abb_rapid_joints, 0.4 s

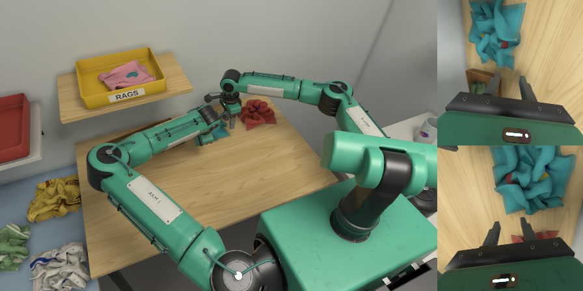R joints 94 12 -96 64 96 -87 -38, 715 -34 73, 0 0 -100, 100 0 0, 46. L joints 103 31 -108 101 72 -68 -15, 674 116 76, 45 1 -89, -89 0 -45, 42. Torso joints 614. Base. Camera -93 360 921, 62 -26 -74, -39 -92 1
T_ROB_R: MoveAbsJ [94.2,11.7,-96.2,63.5,96.0,-87.0,-38.4], vmax, fine, tool0;
T_ROB_R: g_MoveTo 45.7;
T_ROB_L: MoveAbsJ [102.7,30.9,-108.0,100.6,72.0,-68.4,-14.9], vmax, fine, tool0;
T_ROB_L: g_MoveTo 42.3;
Set_torso [614.4];
Set_base [0.0,0.0,0.0];

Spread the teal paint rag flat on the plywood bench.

T_ROB_R: MoveAbsJ [92.6,9.5,-96.7,59.7,95.2,-85.7,-39.9], vmax, fine, tool0;
T_ROB_L: MoveAbsJ [101.0,28.6,-108.4,94.4,71.6,-65.9,-17.8], vmax, fine, tool0;
Set_base [-0.1,-0.2,0.0];
